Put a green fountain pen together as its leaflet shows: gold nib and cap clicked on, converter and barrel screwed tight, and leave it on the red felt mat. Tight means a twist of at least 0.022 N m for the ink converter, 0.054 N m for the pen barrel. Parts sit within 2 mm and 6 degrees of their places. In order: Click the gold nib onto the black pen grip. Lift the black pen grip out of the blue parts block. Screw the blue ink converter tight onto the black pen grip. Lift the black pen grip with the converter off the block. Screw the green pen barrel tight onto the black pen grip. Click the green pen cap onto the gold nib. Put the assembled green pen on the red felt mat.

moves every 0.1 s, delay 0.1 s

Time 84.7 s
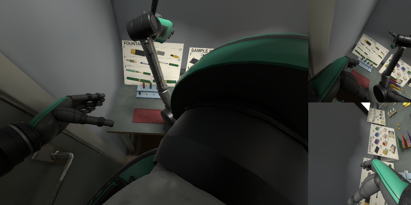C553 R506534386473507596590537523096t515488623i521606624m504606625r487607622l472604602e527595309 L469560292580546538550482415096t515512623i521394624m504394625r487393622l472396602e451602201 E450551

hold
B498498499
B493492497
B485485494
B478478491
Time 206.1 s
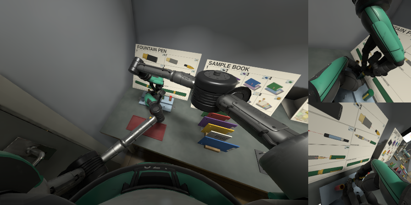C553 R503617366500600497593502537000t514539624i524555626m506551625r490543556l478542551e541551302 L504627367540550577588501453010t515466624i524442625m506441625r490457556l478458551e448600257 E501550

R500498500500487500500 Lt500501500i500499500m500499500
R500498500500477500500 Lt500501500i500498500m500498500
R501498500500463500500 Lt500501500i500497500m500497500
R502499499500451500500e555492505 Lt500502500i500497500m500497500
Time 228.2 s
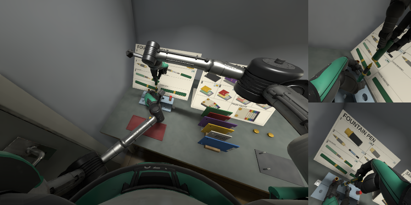C553 R503595367499600500535501594008t515535624i524557625m505558626r490543556l478542551e572544304 L504627366541549577588500453024t515473624i524434626m506434625r490460566l478461560e448601257 E501550

hold
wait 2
L500500500500500501500t500496500i500506500m500505500
hold
Lt500496500i500506500m500505500
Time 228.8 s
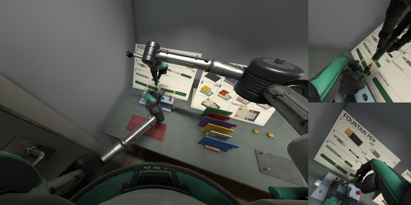C553 R503595367499600500535501594008t515535624i524557625m505558626r490543556l478542551e572544304 L504627366541550577588500453020t515471624i524436626m506436625r490460566l478461560e448601257 E501550

Lt500496500i500506500m500505500
Li500506500m500505500
Lt500496500i500506500m500505500
Lt500499500i499503499m500501500
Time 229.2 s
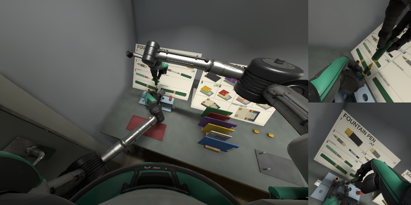C553 R503595367499600500535501594008t515535624i524557625m505558626r490543556l478542551e572544304 L504627366541550577588500453012t515469625i524442626m506441626r490460566l478461560e448601257 E501550

Lt501493498i499504498m500502498r500500499l501500499
Lt502487496i498506497m500504497r500500497l501500497
Rm500489494 Lt502484495i498507497m499506497
Lr500500497
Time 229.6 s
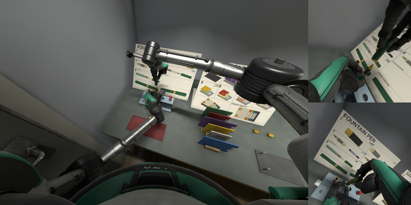C553 R503595367499600500535501594008t515535624i524557625m505558626r490543556l478542551e572544304 L504627366541550577588500453010t515468624i524443626m506442625r490460565l479461559e448601257 E501550

Li499508498m499506498r500500497l501499497
hold
Li499509497r500500497
Lr500500497l500500498
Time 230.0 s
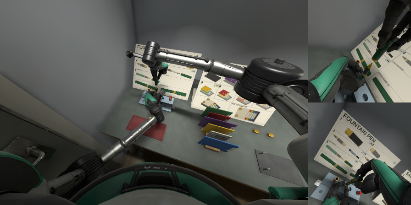C553 R503595367499600500535501594008t515535624i524557625m505558625r490543556l478542551e572544304 L504627366541550577588500453009t515467624i524443626m506442625r490460561l479460555e448601257 E501550

Rt499516494m500488494
Rt499517494 Lr500499497l500500498
R501500498502500500500i498494498
R502501494505500501500t499518494
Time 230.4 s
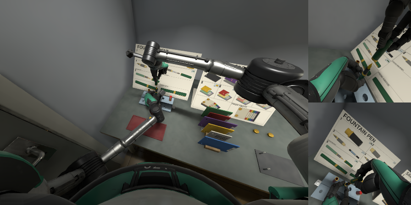C553 R503595367499600500535500594008t515534624i524557625m506558625r490543556l478542551e572544304 L504627366541550577588500453009t515467624i524444626m506443625r491460558l479460553e448601257 E501550

R502503492505500501500i498493497 Lr499499499l500499499
R501505495503500501500m500487493
R500507499
R500508501i499494498 Lr500498499l500499499
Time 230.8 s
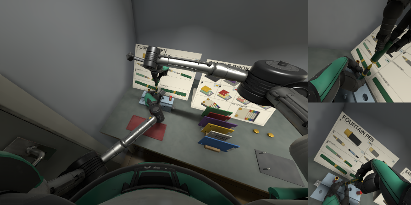C553 R503596365498600506535496594008t515534625i523556625m506558625r490543556l478542551e574546303 L504627366541550577588500453009t515467624i524444626m506443625r490459557l479459552e448601257 E501550

R500508501
R500511500t500521492
R500512500t501523491i498493497m498486493 L500500500
R500509501
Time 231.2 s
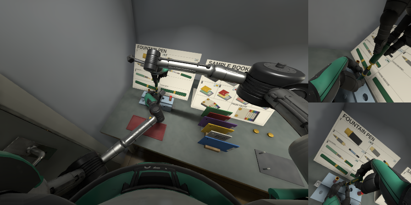C553 R503599365497600506535496594008t514534625i524557625m507558625r490543556l478542551e574547303 L504627367541550577588500453009t515467624i524444626m506443625r490457556l478459551e448601257 E501550

R500504500t501522492
R500503499
hold
hold
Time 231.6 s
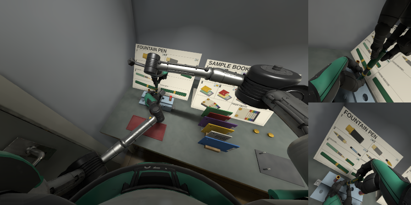C553 R503602365498600505535496594008t514535624i523557624m505558625r490543556l478542551e574548303 L504627366541550577588500453009t515467624i524444626m506443625r490457556l478458551e448601257 E501550

hold
hold
hold
hold
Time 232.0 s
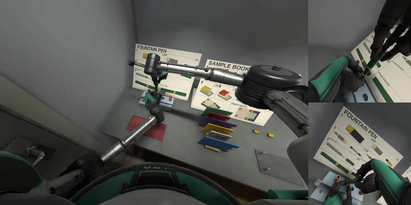C553 R503602365497600505535496594008t514535624i523557624m505558625r490543556l478542551e574548303 L504627366541550577588500453009t515467624i524444626m506443625r490457556l478458551e448601257 E501550

R500500499502500499500t500514495i499496499m500488494r500501499
R500501498503500499500
R500503498
R500503499501501500500t500515495
R500502500
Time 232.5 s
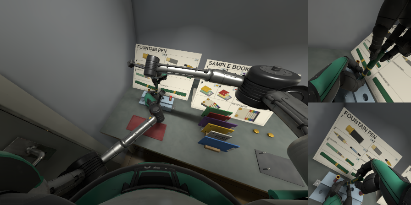C553 R503602365498600508535493593008t514534624i523557625m505557625r490544556l478542551e574548303 L504627366541550577588500453009t515467624i524444626m506443625r490457556l478458551e448601257 E501550

R500502500
R500502500
R500502500500498500500
R500501500500490499500
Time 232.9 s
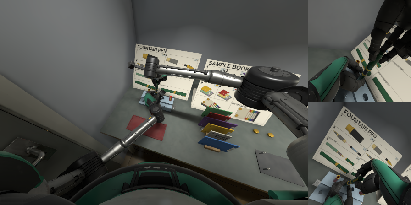C553 R503603365498600509536493593008t514534624i523557625m505557625r490544555l478542551e574549303 L504627366541550577588500453009t515467624i524444626m506443625r490457556l478458551e448601257 E501550

R500502500500480499500t500517494i499495498e519494496
R501502500501467498500t500518494i499494498m500487493
R502502500501456498500t500520493i499493498
R502502499501451497500t500522492m500486493e535490488
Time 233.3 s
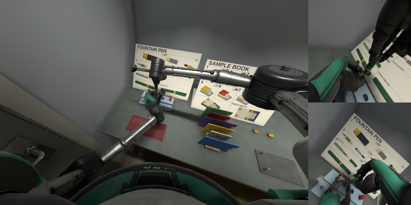C553 R503603365498600509503491600008t515534624i523557625m505557624r490544555l478542551e584546300 L504627366541550577588500453009t515467624i524444626m506443625r490457556l478458551e448601257 E501550

R502502499500451497500
R501500500501459498500i499493497m499486492
R500499501501470500500
R500499500501483500500
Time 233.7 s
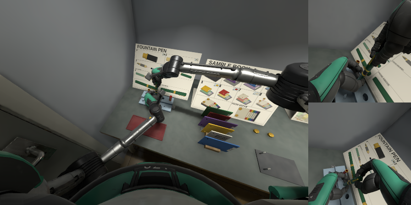C553 R503604364496600509444490583007t515534624i524556625m505557625r490544555l478542551e592542297 L504627366541550577588500453009t515467624i524444626m506443625r490457556l478458551e448601256 E501550

hold
hold
Lt501485495
hold
hold
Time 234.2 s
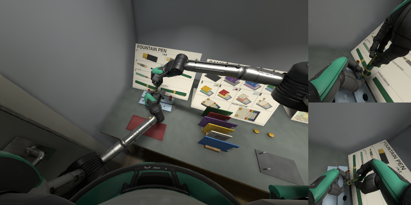C553 R504603365495599510437490577007t515535624i524556625m504557624r490544555l478542551e593542297 L504627366541550577588500453009t515467624i524444626m506443625r490457556l478458551e448601256 E501550

R500503500
R499506501
R499509501
R500509501
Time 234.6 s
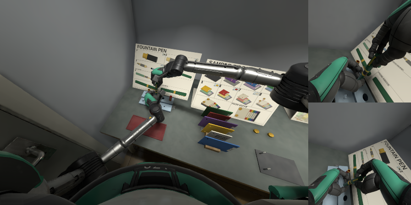C553 R503606365495599509437490577007t515535624i524556625m504557624r490544555l478542551e592543297 L504627366541550577588500453009t515467624i524444626m506443625r490457556l478458551e448601256 E501550

R501509500e499501500
R500507500
R500505500
R499505500
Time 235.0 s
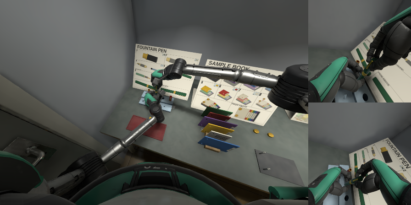C553 R503609365495599509437490577007t515535624i524556625m504557624r490544555l478542551e591544297 L504627366541550577588500453009t515467624i524444626m506443625r490457556l478458551e448601257 E501550

R500505500
R500507500
R501508501
R500508500
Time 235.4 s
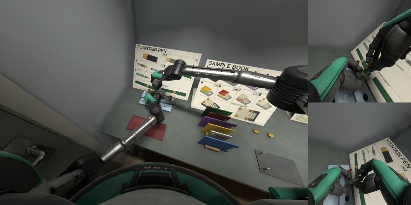C553 R503610365495599510437489577007t515535624i524556624m504556624r490544555l478542551e591545298 L504627367541550577588500453009t515467624i525444626m506442625r490457556l478458551e448601257 E501550

R501508500
R501507500499500500500
R501505500
R501502500
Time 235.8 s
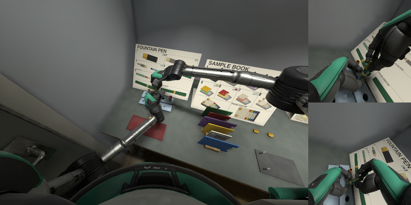C553 R503610366495599510437489577007t515535624i524556624m504556624r490544555l478542551e591545298 L504627367541550577588500453009t515467624i525444626m506442625r490457556l478458551e448601257 E501550

R501499499
R501497499
R500496500
R500495500
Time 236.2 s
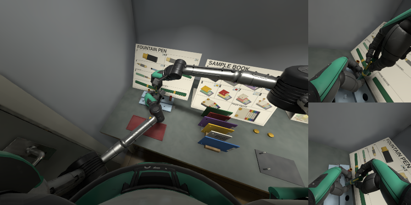C553 R503609365495599509437490577007t515535624i524556624m504556624r490544555l478542551e592544297 L504627366541550577588500453009t515467624i524444626m506442625r490457556l478458551e448601256 E501550

Li497509497m501505498
hold
hold
Rt499516494i498495498m501489494
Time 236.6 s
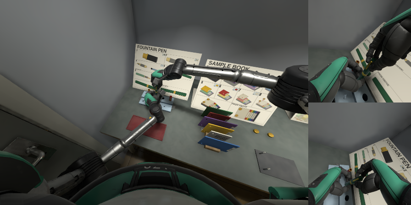C553 R503609365495599509437490577007t515535624i524556624m504556624r490544555l478542551e592544297 L504626366541550577588500453009t515467624i523444626m507442625r490457556l478458551e448601257 E501550

Rt499506498i499498499m501496498
Rt500499500i500501500m500501500
Rt500499500m499501500
Rt500499500i500502500m499502500
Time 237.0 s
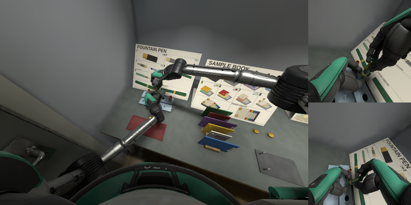C553 R503608365495599509437490577011t515532625i524558625m504558624r490544555l478542551e592544297 L504627366541550577588500453009t515467624i523444626m507442625r490457556l478458551e448601256 E501550

Rt500498500i500502500m500502500
Rt500495500i500506500m500506500r500499501l500499501
Rt500492499i500510500m501509500r500497503
Rt500493500m502508501r500498506l501498505
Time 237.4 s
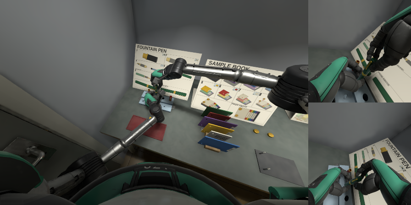C553 R503608365495599509437490577021t515528624i524563625m504564624r490542557l478541552e592544297 L504627366540550577588500453009t515467624i523444626m507442625r490457556l478458551e448601257 E501550

Rt500496500i500506501r500499504l501499503
Rm501502501r500499507l501499506
Rm501501500
R500499500l500499504
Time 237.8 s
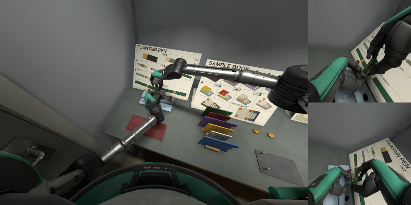C553 R503608365495599509437490577030t515524624i524569626m506569625r490540564l479539557e592544297 L504627366541550577588500453009t515467624i523444626m507442625r490457556l478458551e448601256 E501550

R500491500r500500502l500500502 L500499500
R502480499
R510469493 L500498500
R519464486e524480488 L500496500
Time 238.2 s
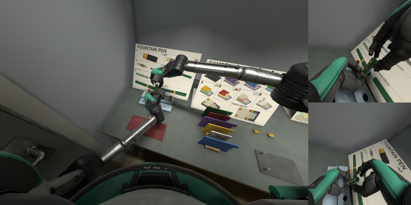C553 R505601364495599509437490577030t515524624i524569626m506569625r490540566l478539559e594541296 L504627366541550577588500453009t514467624i523444626m507442625r490457556l478458551e448601256 E501550

R528466480500502501500 L501490500
R531473478499506503500 L501483499
R529484481498514507500 L500476499e496499502
R524493484498521512500 L499473497500500501500e494499502
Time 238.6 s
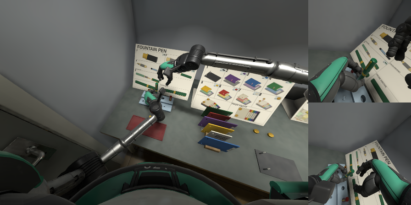C553 R516590357491599510445487582030t515524624i524569626m507569625r490540566l478539559e607536288 L504621366541550577588500453009t514467624i523444626m507442625r490457556l478458551e447601257 E501550

R522500486497525514500 L497475489496503508500e490499503
R521501486497526514500 L495480480492505516500e483497507
R521502486498527514500 L494484475489506522500t503485495i499508497m499505498e483496509
R521502485498527515500 L494487473488507524500e488497507
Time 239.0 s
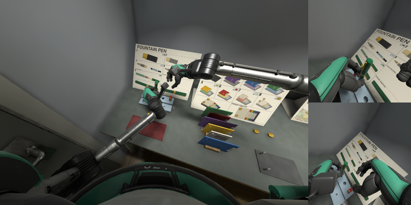C553 R525590351476596512480483597030t515524624i524569626m507569625r490540566l478539559e615540278 L502613359534563569585512448009t514467624i523444626m507442625r490457556l478458551e442600259 E501550

R522503485498527515500 L495492471487507525500e493498504
R522502486498526514500 L496495471487507526500
R521502485497526514500 L496501471486507526500
R520502485497526514500 L496506470486508526500
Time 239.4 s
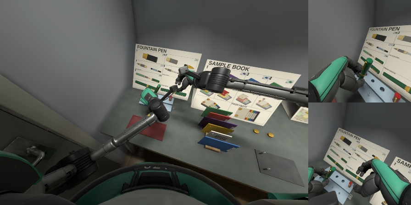C553 R533591346462590520520486597030t515524624i524569626m507569625r490540566l478539559e621542269 L499611347514583553572529436008t515466624i524444626m506442625r490457556l478458551e440599260 E501550

R520502485498527514500 L497510470487508526500
R520502486498526514500 L497512469487507526500
R516502488498521512500 L497513469487507526500
R512502491499515509500 L498513470486507525500
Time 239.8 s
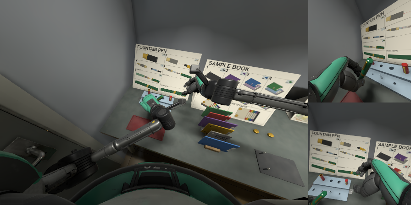C553 R541591341455583532554497584030t515524624i524569626m507569625r490540566l478539559e624544263 L497616333487592537552538423008t515466624i524444626m506442625r490457556l478458551e440599260 E501550

R507501495499509505500 L498513470486507525500
R503501498499505502500 L498514470487507525500e509503494
L497515469487507526500e512507484
L497516470487507525500e514508478
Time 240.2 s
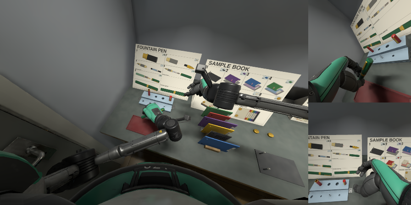C553 R543592339454581535561500579030t515524624i524569626m507569625r490540566l478539559e624544262 L495622321458588523530537412008t515466624i524444626m506442625r490457556l478458551e444600258 E501550

L499521477488506522500e515508476
L500525485490505518500e515506476
L500525493493504513500e513505479
L500519497496503509500e510503484
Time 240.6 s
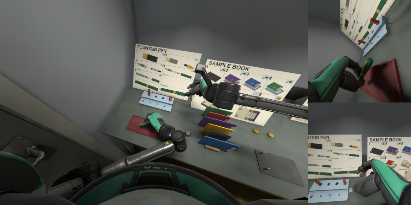C553 R543592340454581535561500579030t515524624i524569626m507569625r490540566l478539559e624544262 L494630314438577515516530406008t515466624i524444626m506442625r490457556l478458551e448602251 E501550

L500512499e506501491
L500506500499501502500e503500497
hold
hold
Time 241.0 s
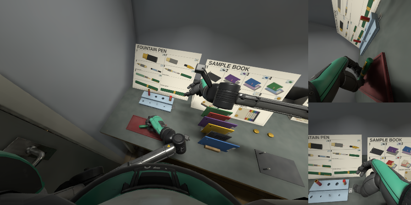C553 R543592340454581535561500579030t515524624i524569626m507569625r490540566l478539559e624544262 L494634313434574514511528405008t515466624i524444626m506442625r490457556l478458551e451603247 E501550

hold
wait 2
L498504498500500502500
L496507497500500503500
L496509497500500503500
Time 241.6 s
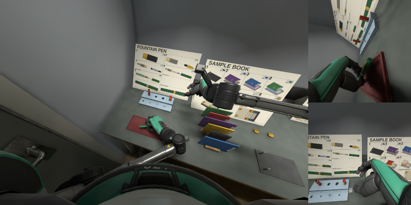C553 R542592340454581535561500579030t515524624i524569626m507569625r490540566l478539559e624544262 L494635313433573514511528405008t515466624i524444626m506442625r490457556l478458551e451603246 E501550

L498507499
hold
hold
hold
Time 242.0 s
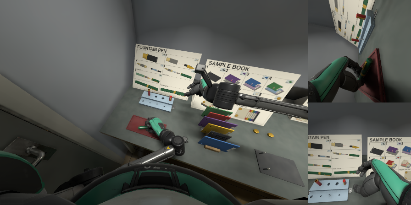C553 R543592340454581535561500579030t515524624i524569626m507569625r490540566l478539559e624544262 L493637313431571514511529405008t514466624i524444626m506442625r490457556l478458551e451603246 E501550

L500501500t502493498i499504499m500503499
Lt501500500i500501500m500501500
Lt500501500i500499500m500499500
Lt500502500i500498500m500498500
Lt500502500i500498500m500498500
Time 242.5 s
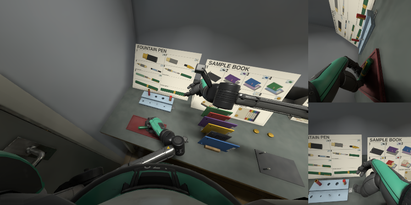C553 R543592340454581535561500579030t515524624i524569626m507569625r490540566l478539559e624544262 L493637313431571514511529405010t514467624i524443626m507441626r490457556l478458551e451603246 E501550

Lt501503500i500497500m500497500
Lt501509500i501488499m500492499r500501504l500501503
Lt502511501i500487499
Lt503512501i499492499m500495499r500502507l501502506
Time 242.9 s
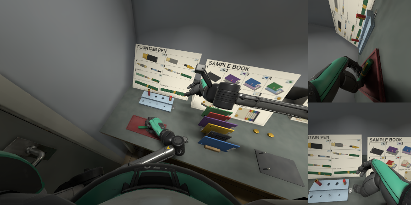C553 R543592340454581535561500579030t515524624i524569626m507569625r490540566l478539559e624544262 L493637313431571514511529405019t513469623i525436626m507435625r490458558l478459552e451603246 E501550

Lt503511501i499499500m500499500l500501504
L500499499t504511501r500500504l500500502
L501495499t505511502i500502500r500500502l500500502
L502489499500499499500r500500502
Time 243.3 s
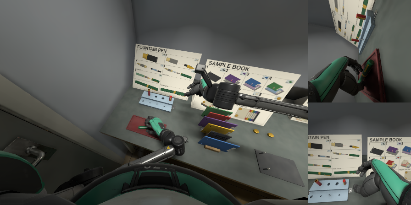C553 R543592340454581535561500579030t515524624i524569626m507569625r490540566l478539559e624544262 L493637313431571514511528405029t513476623i524432625m507432625r490459563l478460556e451603246 E501550

L502481500501499497500t504506502
L499473503503498493500t500498500r500500502l500500502e501501492
L494468506505497488500t498492499r500501501e497502488
L491466507506495485500t498491499l501500501
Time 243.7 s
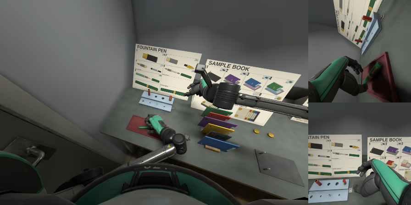C553 R542592339454581535561500579030t515524624i524569626m507569625r490540566l478539559e624544262 L493629313436576514514530406035t517482625i524432625m507432625r490459566l478461559e451603243 E501550

L491467507506495484500
L492470506506495483500t499497500
L494471506507495483500
L495471505507495483500
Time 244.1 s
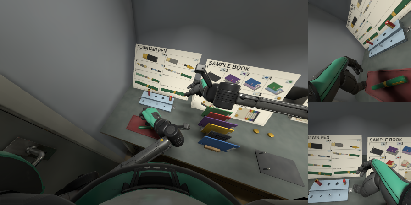C553 R543592339454581535561500579030t515524624i524569626m507569625r490540566l478539559e624544262 L491616316455587518528533410027t515474624i524432625m507432625r490460566l479461559e449604241 E501550

L495471505506495484500
L495475504505495485500
L496480503505496488500
L498487502503498493500
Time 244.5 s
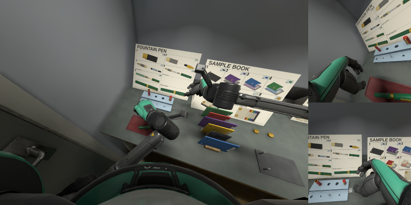C553 R543592340454581535561500579030t515524624i524569626m507569625r490540566l478539559e624544262 L489607318472593522540532414027t515474624i524432625m507432625r490460566l479461559e449604240 E501550

L499494501502499497500
hold
hold
hold
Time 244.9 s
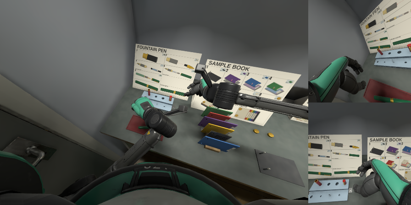C553 R543592339454581535561500579030t515524624i524569626m507569625r490540566l478539559e624544262 L489603318478594525544533416027t515474624i524432625m507432625r490460566l479461559e449604240 E501550

hold
hold
hold
hold
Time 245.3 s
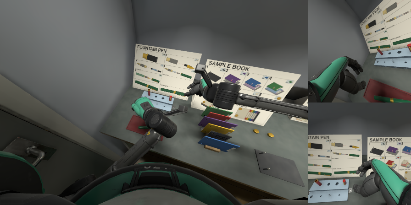C553 R543592339454581535561500579030t515524624i524569626m507569625r490540566l478539559e624544262 L489603318477594525544533416027t515474624i524432625m507432625r490460566l479461559e449604240 E501550

hold
hold
hold
hold
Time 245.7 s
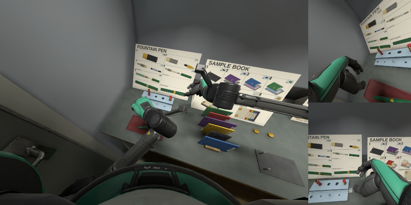C553 R543592339454581535561500579030t515524624i524569626m507569625r490540566l478539559e624544262 L489603318477594525544533416027t515474624i524432625m507432625r490460566l479461559e449604240 E501550

done
